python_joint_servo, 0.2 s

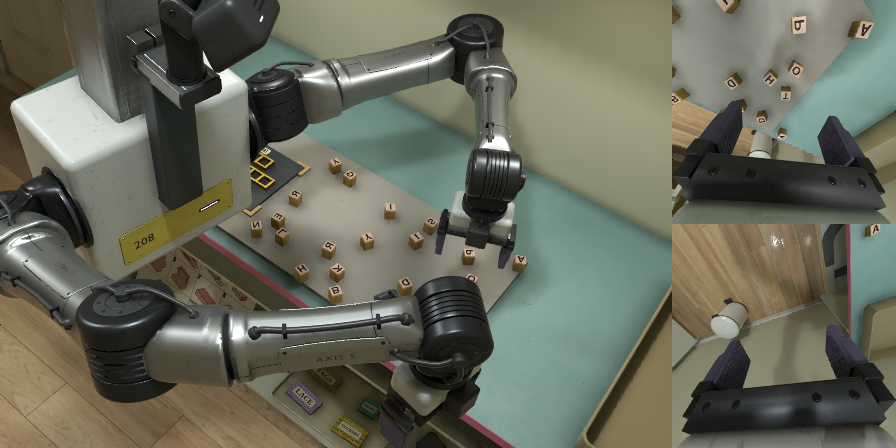R joints 113 4 -98 57 112 -97 53, 607 6 300, 0 0 -100, 0 100 0, 94. L joints 111 72 -107 123 97 -90 -7, 411 357 153, 0 2 -100, 83 55 1, 94. Torso joints 342. Base. Camera 825 -394 1082, -47 48 -74, 67 74 6
right.servo_j([1.966, 0.074, -1.712, 0.994, 1.961, -1.696, 0.917])
right.gripper.move(0.094)
left.servo_j([1.944, 1.258, -1.863, 2.140, 1.690, -1.579, -0.122])
left.gripper.move(0.094)
torso.move(0.342)
base.move(0.000, 0.000, 0.000)

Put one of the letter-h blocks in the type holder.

right.servo_j([1.966, 0.075, -1.712, 0.997, 1.961, -1.694, 0.918])
left.servo_j([1.871, 1.255, -1.824, 2.160, 1.665, -1.554, -0.182])
torso.move(0.344)
